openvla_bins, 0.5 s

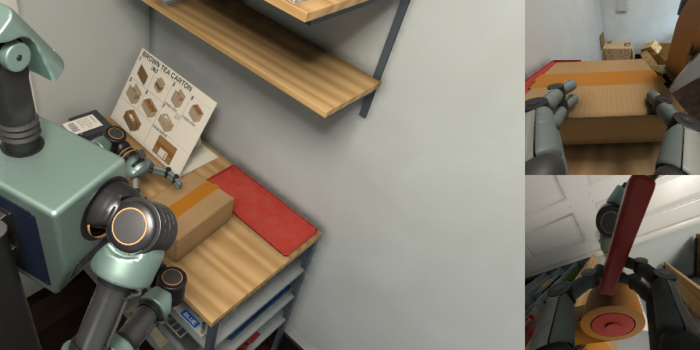R -384 134 1194, -74 -53 42, 33 -82 -46, 17, tips 0 -19 145, 12 19 147, -12 11 145. L -304 56 1454, 70 70 -17, -64 50 -58, 99, tips 0 59 146, 12 -58 147, -12 -58 147. Base. Camera 1178, 16 -73 -67

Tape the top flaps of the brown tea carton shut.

125 142 140 132 130 126 4 128 128 128 128 127 128 128 128 128 128 128 128 128 128 128 209 128 128 128 128 128 128 128 128 128 128 128 128
